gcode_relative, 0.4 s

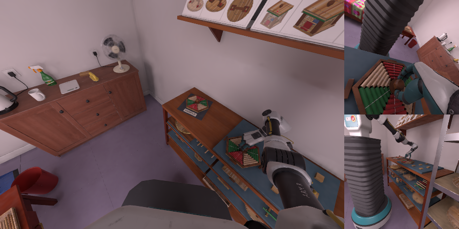R 438 -416 872, 0 0 -100, -30 95 0, 27, tips 15 25 124, 24 68 125, 6 66 125, -10 43 56, -22 42 51. Base. Camera 69 4 1559, 65 8 -76, 12 -99 0

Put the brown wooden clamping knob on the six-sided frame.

G91 G1 X-0.1 Y-0.1 Z0.0 A-0.2 B-0.1 C-15.7 S12.3
